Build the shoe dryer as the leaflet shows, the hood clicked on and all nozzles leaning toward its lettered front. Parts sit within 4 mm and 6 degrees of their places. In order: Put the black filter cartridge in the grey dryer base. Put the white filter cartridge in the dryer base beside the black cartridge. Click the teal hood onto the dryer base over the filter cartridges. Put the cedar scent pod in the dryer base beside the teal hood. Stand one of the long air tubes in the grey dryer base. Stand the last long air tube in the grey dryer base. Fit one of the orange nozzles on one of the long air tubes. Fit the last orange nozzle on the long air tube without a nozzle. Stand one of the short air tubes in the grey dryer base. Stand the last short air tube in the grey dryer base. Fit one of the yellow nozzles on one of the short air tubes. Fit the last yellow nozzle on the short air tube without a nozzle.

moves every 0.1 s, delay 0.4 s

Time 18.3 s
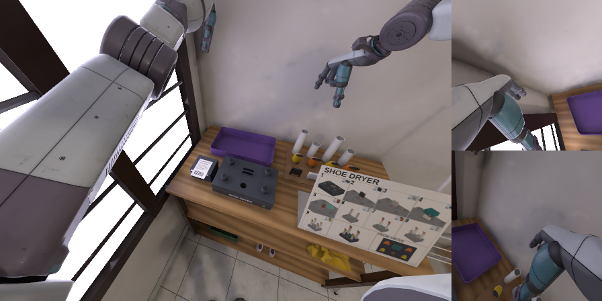C545 R601562390499600501492499600085t521486652i522629653m508554593e653476264 L482536448479594472509474404119t521514652i530370654m506370654e460520339

R512496483501497502500e509504476
R512498483501497503500e508505477
R511498483502497503500e509508477
R509499483502497503500e509509477
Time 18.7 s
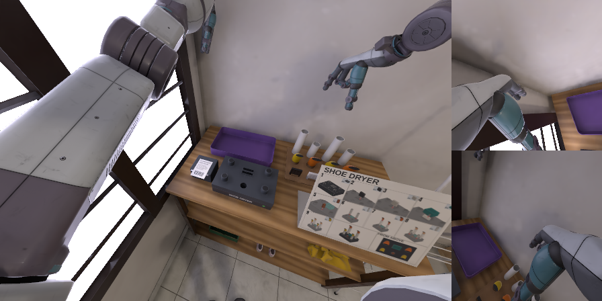C545 R607560384496600503489497599085t521486652i522629653m508554593e657477255 L482536448479594473509474404119t521514652i530370654m506370654e460520338

R507499484502497503500e508509478
R506501484502496504500e508510479
R504502485502496504500e508511480
R503500486503497504500e508512480
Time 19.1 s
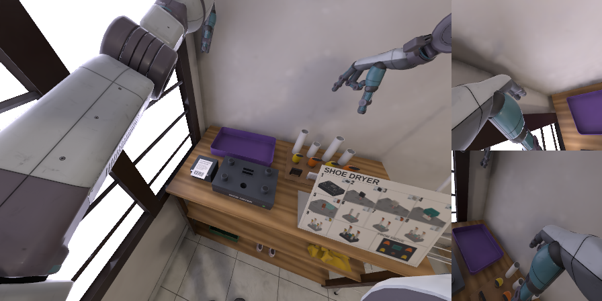C545 R612559377492600505484494599085t521486652i522629653m508554593e661480244 L482536448479594473509474404119t521514652i530370654m506370654e460520338

R501502487503497504500e508514483
R499502488503496504500e507514484
R498503489503496504500e506514486
R497503491503496504500e507516487
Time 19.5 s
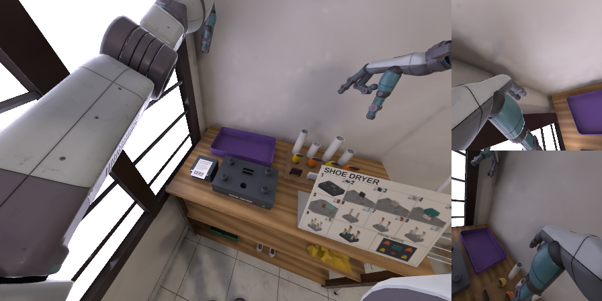C546 R614559370486599509480489597085t521486652i522629653m508554593e664484234 L482535448479594473509474404119t521514652i530370654m506370654e460520338

R496501492503497503500e506514489
R496501492503497503500e505512490
R496502493503497503500
R496502495502497503500
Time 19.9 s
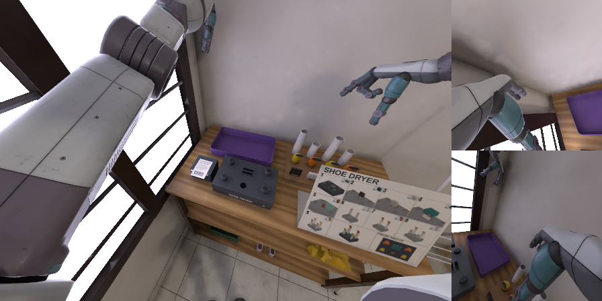C545 R613560365479597513475482595085t521486652i522629653m508554593e667490227 L482536448479594473509474404119t521514652i530370654m506370654e460520339

R495501496502498503500
R495502497502498502500
R496501497502498502500
R497500497
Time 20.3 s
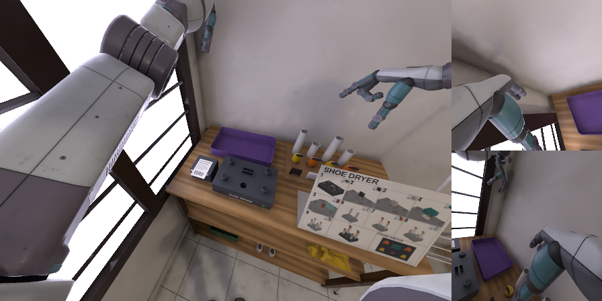C545 R611560362474595516472476593085t521486652i522629653m508554593e670496223 L482536448479594473509474404119t521514652i530370654m506370654e461520339

R498500498501499501500
hold
R500501500
R500501500
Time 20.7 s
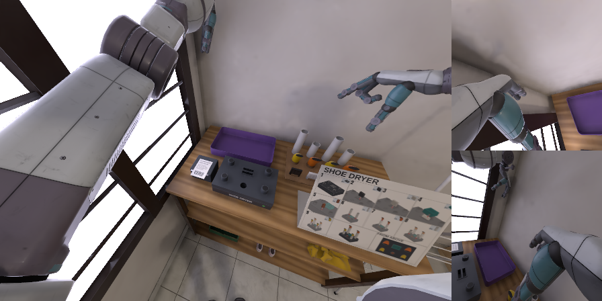C546 R609561360470594519470472591085t521486652i522629653m508554593e671500220 L482536448479594473509474404119t521514652i530370654m506370654e461520338

hold
hold
hold
hold
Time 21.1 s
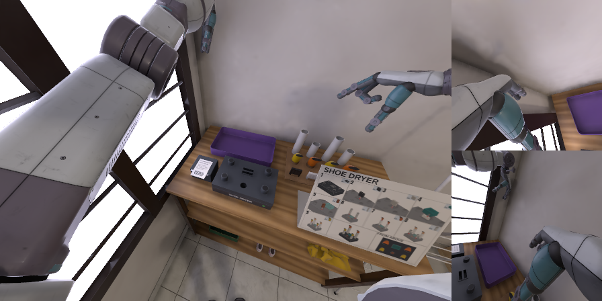C545 R609561360469593519469471591085t521486652i522629653m508554593e671501220 L482536448479594473509474404119t521514652i530370654m506370654e461520339

hold
R501501500
R503502500
R504503500
R504504500499499500500
R505506499
R506508499499499500500e503512499
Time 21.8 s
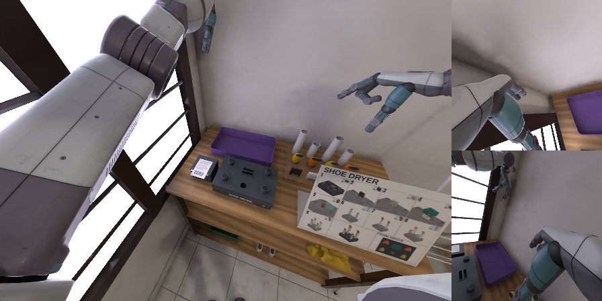C546 R609561360469593519469471591085t521486652i522629653m508554593e671501220 L482536448479594473509474404119t521514652i530370654m506370654e461520338

R507508500499499500500e504516500
R507509500499499500500e504516501
R507510500499498501500e504515501
R506512500499497501500e504517503
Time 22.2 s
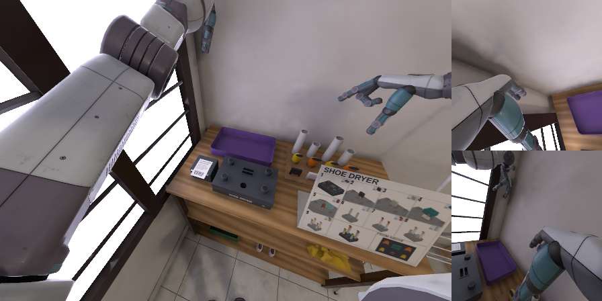C546 R611563359469593518468472591085t521486652i522629653m508554593e672503220 L482536448479594473509474404119t521514652i530370654m506370654e461520338

R505514500498497500500e504518504
R504515501498497500500e504520504
R503515502499496500500e504521505
R501516502498495500500e503519509
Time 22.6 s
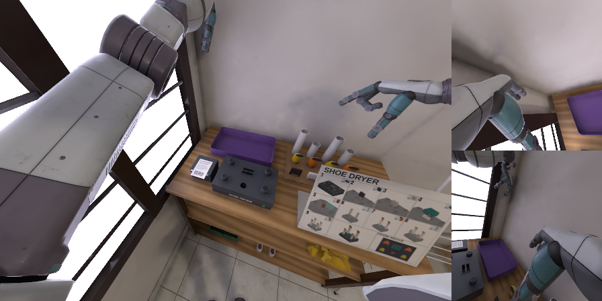C546 R614568359467593516466473590085t521486652i522629653m508554593e674510220 L482535448479594473509474404119t521514652i530370654m506370654e461519338

R501515502498495500500e503520509
R498517503498494500500e503521510
R497515504499494499500e502520512
R495518504498493499500e501519517
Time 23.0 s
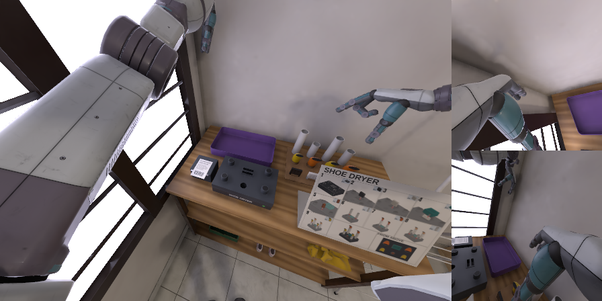C546 R615574360466593512461474588085t521486652i522629653m508554593e676519222 L482536448479594473509474404119t521514652i530370654m506370654e460520338

R493516505498492499500e501518517
R492516505498492499500e500516519
R490513506499491499500e499513519
R489515505498491499500e498512522
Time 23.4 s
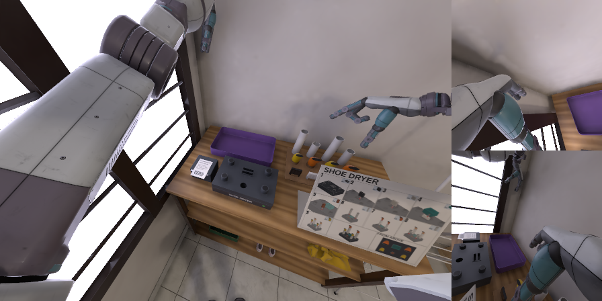C545 R614581361466594507453477585085t521486652i522629653m508554593e677528227 L482536448479594473509474404119t521514652i530370654m506370654e460519339

R489511507498490498500
R490509507499490497500
R489511506499490497500
R489509506499490498500e497505523
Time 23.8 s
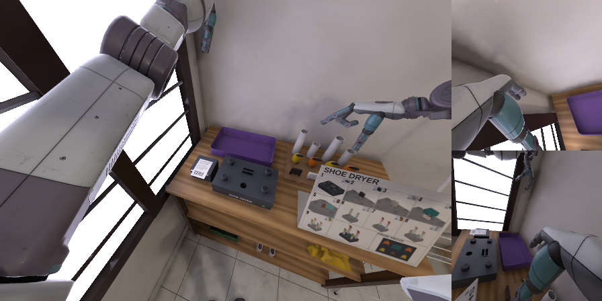C545 R611588362467594500442480579085t521486652i522629653m508554593e677534234 L482536448479594472509474404119t521514652i530370654m506370654e460520338

R489505507499490497500e496500523
R488504507500489496500e495498525
R488504508500488496500e494497528
R490503507499489496500e494496525
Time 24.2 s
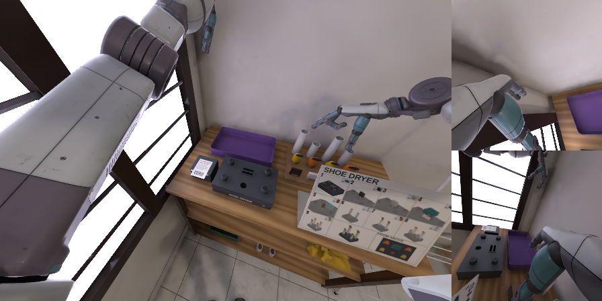C545 R606592365471595494430483569085t521486652i522629653m508554593e675539244 L482536448479594473509474404119t521514652i530370654m506370654e461520339

R493503505499491496500e495496520
R494500505500492496500e495495518
R496499505500492496500e495494517
R496498504500492497500e495493516
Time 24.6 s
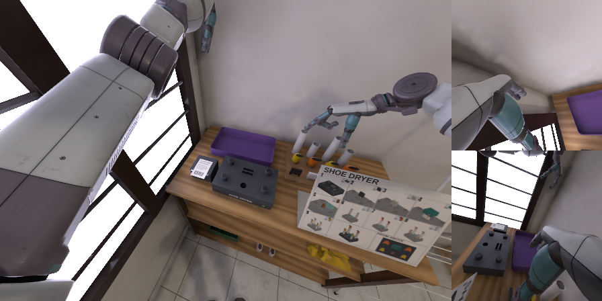C545 R602594368477597489419487558085t521486652i522629653m508554593e674539254 L482536448479594473509474404119t521514652i530370654m506370654e461519338

R497498504499493497500e495493514
R497497504499494496500e495493513
R498497504500495496500e496493511
R499498503500495497500e496493510
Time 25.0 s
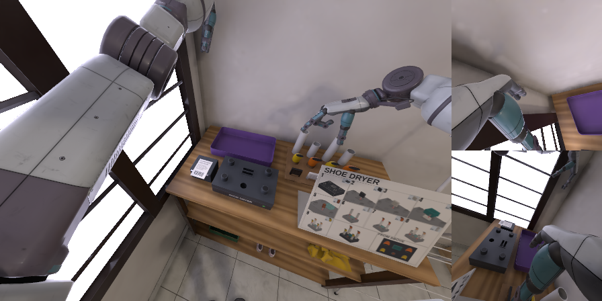C546 R600594369484598486412492547085t521486652i522629653m508554593e671537262 L482535448479594473509474404119t521514652i530370654m506370654e460520338

R499498502500496498500
R499496503500497498500
R500499501499497498500e497494507
R500499501500498499500
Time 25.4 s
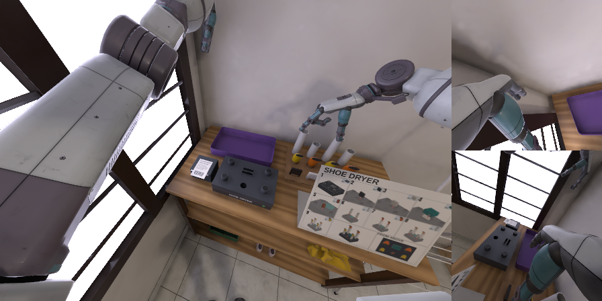C545 R599593371490598485408497539085t521486652i522629653m508554593e669534268 L482536448479594473509474404119t521514652i530370654m506370654e461519338

hold
R500499500500499500500
hold
hold
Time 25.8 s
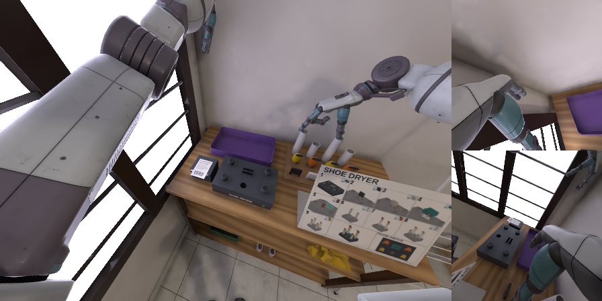C545 R599592372494598484406500534085t521486652i522629653m508554593e668532271 L482536448479594473509474404119t521514652i530370654m506370654e461520339

hold
hold
hold
hold
hold
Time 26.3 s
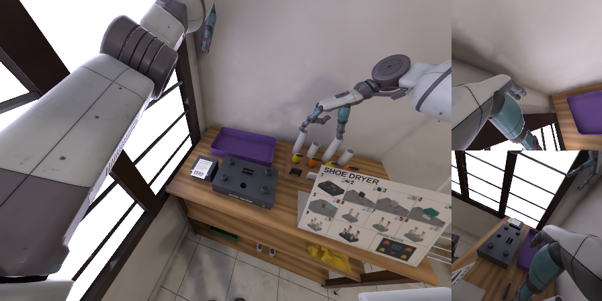C546 R599592372494599484406499533085t521486652i522629653m508554593e668531271 L482536448479594473509474404119t521514652i530370654m506370654e460520338

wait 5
R500515500t500503501i500490502
R500531501t500506501i500487502
R501544501t500509501i500485501
R501549501500500499500t500510500i500488500e498508506
R500553501t500510500i500489500e497508507
R499552501t500510500i500494500e496511509
R500552501t500511500i500494500e495513510
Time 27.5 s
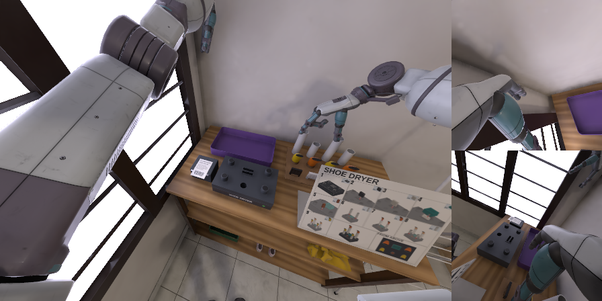C545 R599598372494598484406500533078t522489653i522621654m508554593e668533272 L482536448479594473509474404119t521514652i530370654m506370654e461520339

R501553500t500511500e494514512
R500550500t500510500i500488500m500500499e494514511
R500545501t499500500i500499500m501500500e494514510
R500535501t500501500e495512509
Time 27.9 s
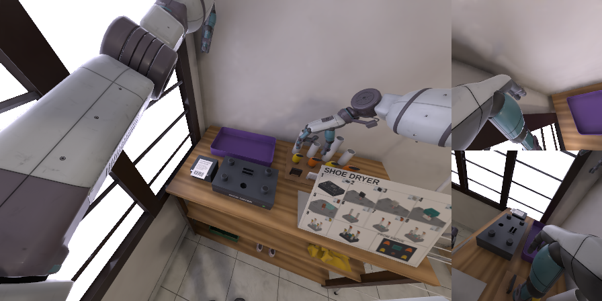C546 R599620372494598483406500533058t522502653i522607654m508554593e666537275 L482535448479594473509474404119t521514652i530370654m506370654e460520338

R500523500m500500501
R500512500
hold
hold
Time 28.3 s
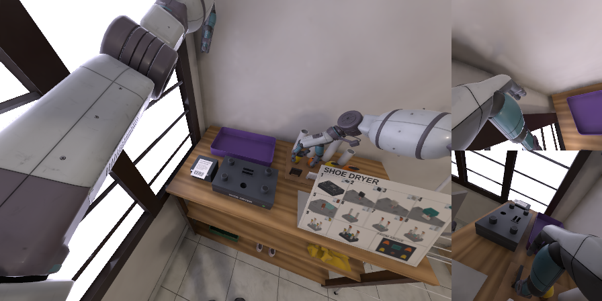C546 R599642373494598483406500533043t521513653i522598654m508554592e663544281 L482536448479594473509474404119t521514652i530370654m506370654e460520338

hold
hold
hold
R498510500
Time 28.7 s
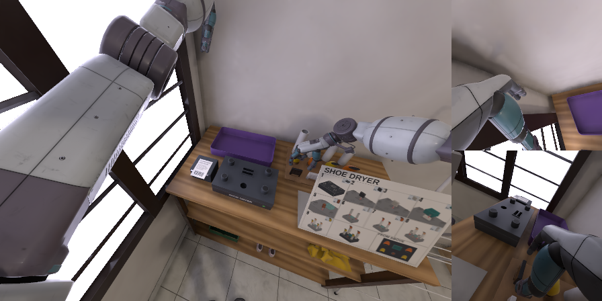C546 R599649373494598484406500533046t522512653i522603654m508554593e662546282 L482535448479594473509474404119t521514652i530370654m506370654e460520338

R497519500
R498521499 L500500500
R500516500
R500509500
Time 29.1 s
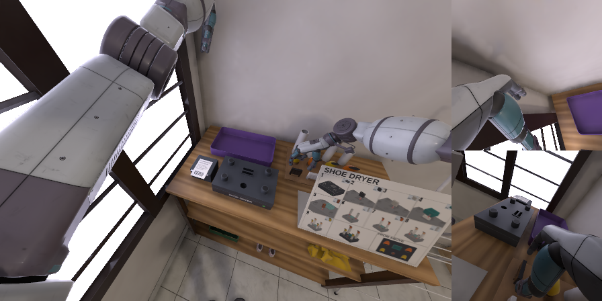C546 R599649373494598484406500533046t522512653i522603654m508554593e662546282 L482536448479594473509474404119t521514652i530370654m506370654e460520338

hold
hold
hold
R500501500t500503500i500498500
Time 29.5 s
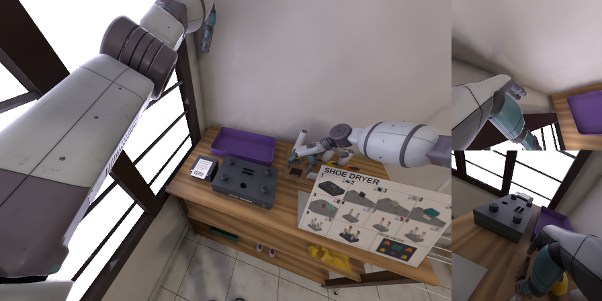C546 R598657373494598483406500533046t522512653i522603654m508554593e661549284 L482536448479594473509474404119t521514652i530370654m506370654e460520338

Rt500506500i500494500
hold
R500500500t500505500i500495500
Rt500504500i500495500
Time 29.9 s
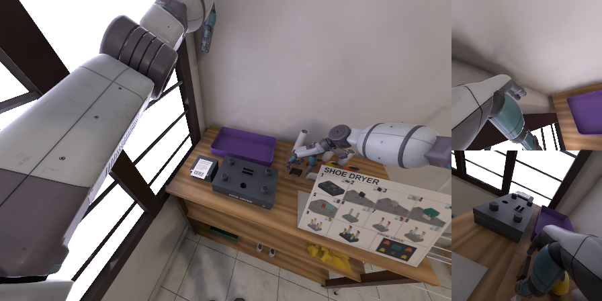C545 R598657373494598484406500533046t522512653i522603654m508554593e661550285 L482535448479594473509474404119t521514652i530370654m506370654e460520338

Rt500504500
Rt500503500i500496500
Rt500504500i500496500
Rt500502500i500498500
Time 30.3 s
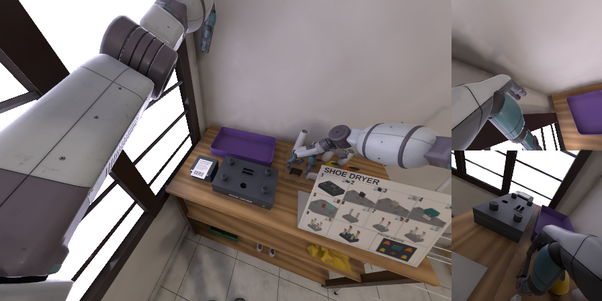C546 R598658373494598484406500533037t522518653i522597654m508554593e661550285 L482536448479594473509474404119t521514652i530370654m506370654e460520338

R500499500t500508499i500492499m500500497
R500491500t501515498i502486498m500499496
R499482500t501517497i502484497e503489496
R495472500t501518497i502482497m500500496
R489467498t501518497i502482497m500500496
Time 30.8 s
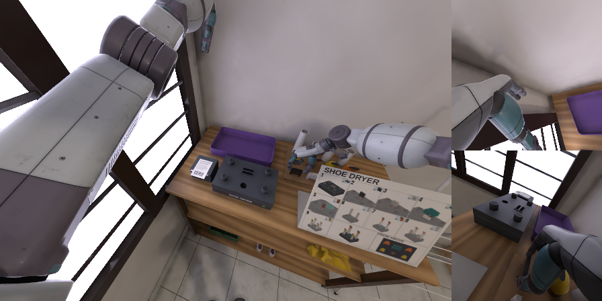C546 R598657373494598484406500533032t522521653i522593655m508554593e661550285 L482536448479594473509474404119t521514652i530370654m506370654e460520338

R478466497m500500496
R467466497m500500496e500486501
R459470498e497486507
R454477499m500500496e494490512
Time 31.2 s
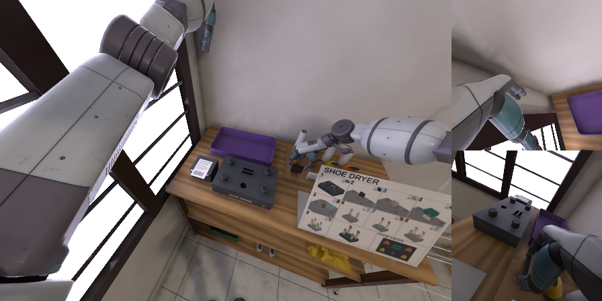C546 R597648373494599484406500533029t522523653i522592654m508554588e662546283 L482535448479594473509474404119t521514652i530370654m506370654e460519338

R451485498e491494517
R450488500500501500500m500501497e489494519
R450492500e486494522
R450498499e484496524
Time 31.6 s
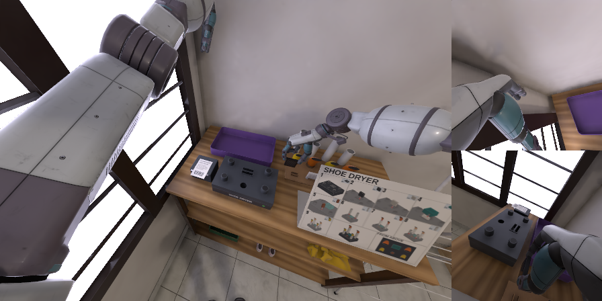C545 R582635372495599484406500533029t522523653i522591655m508554583e662541283 L482535448479594473509474404119t521514652i530370654m506370654e461519339

R449502498500501501500m500501498e482498525
R450507498e480499527
R454511498e479500526
R460514497e480502523
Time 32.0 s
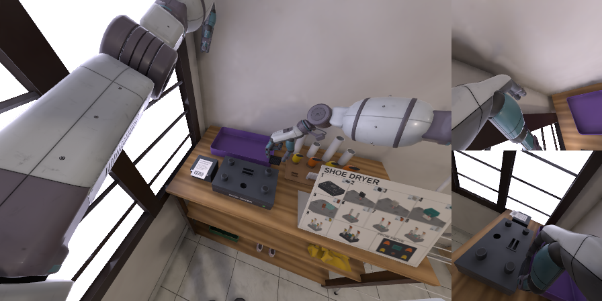C546 R560630371495599484406501534030t522523653i522591655m508555580e657538292 L482535448479594473509474404119t521514652i530370654m506370654e460520338

R473513497
R485512497
R494508499
R498503500
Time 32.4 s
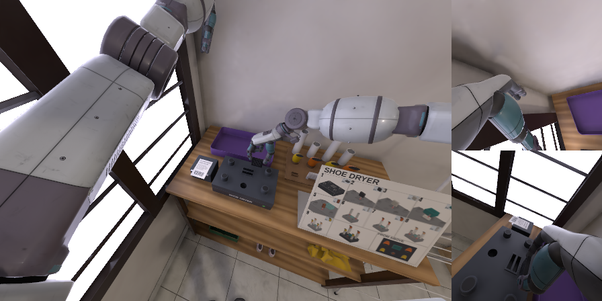C546 R539634369495598483406501535030t522523653i522591655m508555578e648537303 L482536448479594472509474404119t521514652i530370654m506370654e461520338

R500501500
R500501500
hold
hold
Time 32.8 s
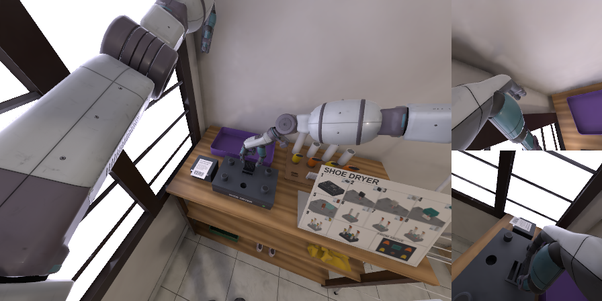C545 R533638369494598483406501535030t522523653i522591655m508555578e643538309 L482536448479594473509474404119t521514652i530370654m506370654e460520338

R500500500
hold
hold
R498503499501500500500
R497506498502500500500
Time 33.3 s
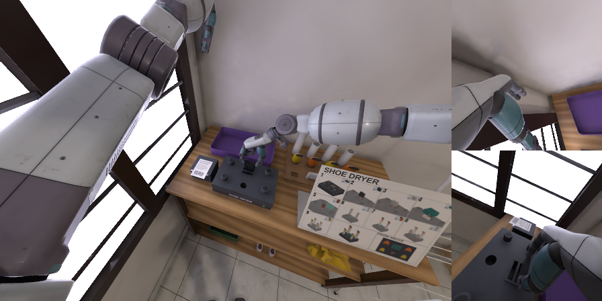C546 R533639369494598484406500535030t522523653i522591655m508555578e643539309 L482536448479594473509474404119t521514652i530370654m506370654e460520338

R498508498
R500507499
R500508500
R500509500
R500511500
R500511500e498503503
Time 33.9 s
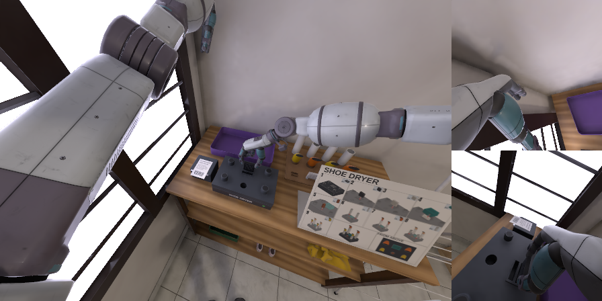C546 R532641369494599485406500535030t522523653i522591655m508555578e643540309 L482536448479594473509474404119t521514652i530370654m506370654e461520338

R500511500e497502503
R500510500
hold
R500503499
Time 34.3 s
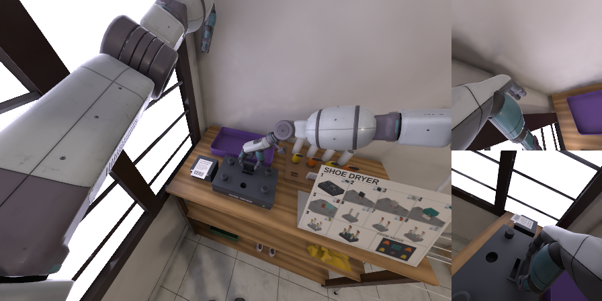C546 R532645368494599485406500535030t522523653i522591655m508555578e642542310 L482536448479594473509474404119t521514652i530370654m506370654e460520338

hold
hold
R501501500t501514498i502487498
R501500500t500505500i500495500
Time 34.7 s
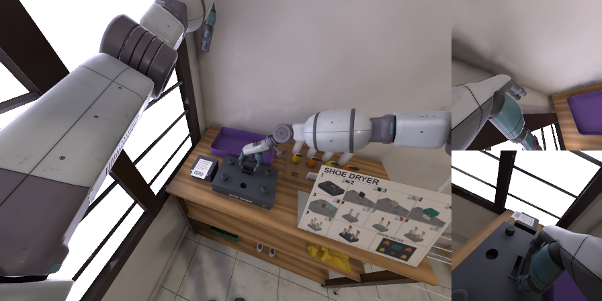C546 R532648369494599485406500535030t522523653i522591655m508555578e641543310 L482535448479594473509474404119t521514652i530370654m506370654e461519338

Rt500499500i500501500
hold
Rt500499500
Rt500499500i500501500
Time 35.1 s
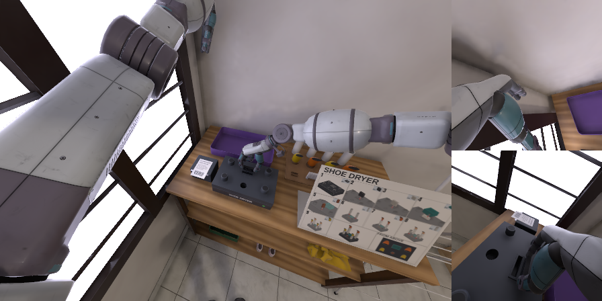C545 R532648369494599485406500535030t522523653i522592655m508555578e642543311 L482536448479594473509474404119t521514652i530370654m506370654e461520339

Rt500497500i500502500
R500498500t500493500i500507500m500499504
R500488500t500492500i500509500m500499507
R504478500m500500507
R519478500i500503500m500500508e515490485
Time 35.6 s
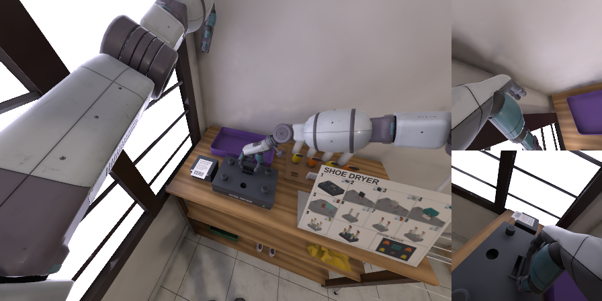C545 R532648368494599485406500535034t521521653i521594655m508555578e642543310 L482536448479594473509474404119t521514652i530370654m506370654e461520338

R535484499t500499500m500500507e521494477
R545492498m500500506e524500472
R549497499e523503471
R551502498m500500502e521505472
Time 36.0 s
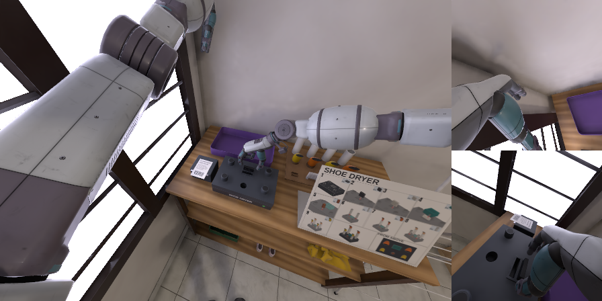C546 R534642368494599486406500535045t521513653i521603655m508555585e643541309 L482536448479594473509474404119t521514652i530370654m506370654e461520338

R550502499499500500500e519504473
R549503499e516504475
R549504498499499499500e514503476
R550505497e512503478
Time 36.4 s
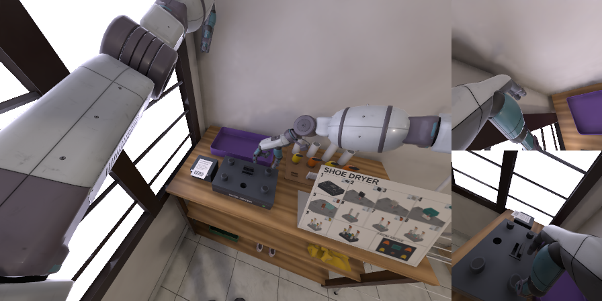C545 R553639368494599486406499535046t521512653i521603655m508555592e653540297 L482536448479594473509474404119t521514652i530370654m506370654e460520339

R550505498e511503479
R550507498e510503481
R550507498e509502482
R549507498499499500500e507502486
